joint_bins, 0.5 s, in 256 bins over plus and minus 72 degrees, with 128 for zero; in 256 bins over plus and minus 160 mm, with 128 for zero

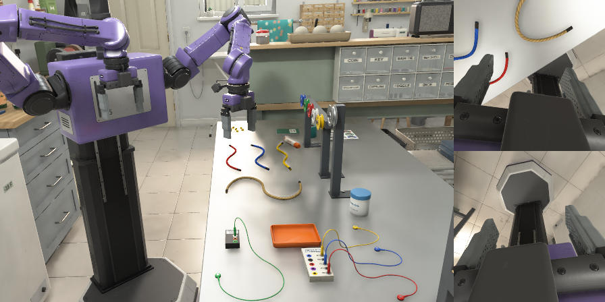R joints 148 38 71 131 109 94 -128, 283 -77 1078, 0 0 -100, 0 -100 0, 94. L joints 151 48 31 121 -37 -81 70, 428 239 976, 0 0 -100, 0 -100 0, 94. Torso joints 711. Base. Camera 1308 -557 1348, -72 60 -35, 65 76 -4

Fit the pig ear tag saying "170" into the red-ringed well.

128 128 128 128 128 128 128 255 128 128 128 128 128 128 128 255 128 176 135 160
